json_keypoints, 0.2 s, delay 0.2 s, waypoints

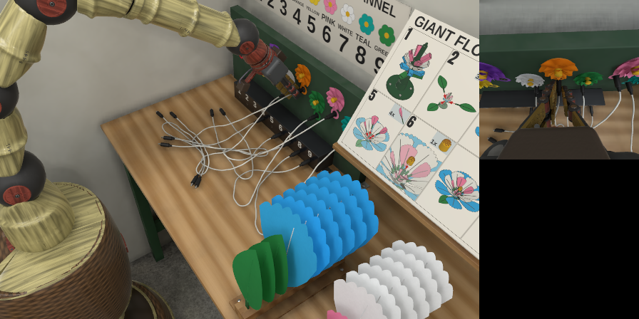R 763 -13 183, 59 5 -81, 9 -100 0, 11. Camera 179 -831 919, 32 63 -71, 88 -48 -4
{"arm": {"points": [692.6, -18.6, 280.2, 761.7, 2.6, 183.2, 764.4, -28.2, 183.3]}}

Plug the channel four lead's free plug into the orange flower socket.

{"arm": {"points": [693.6, -18.1, 280.2, 763.9, -2.1, 183.6, 765.7, -23.2, 183.7]}}
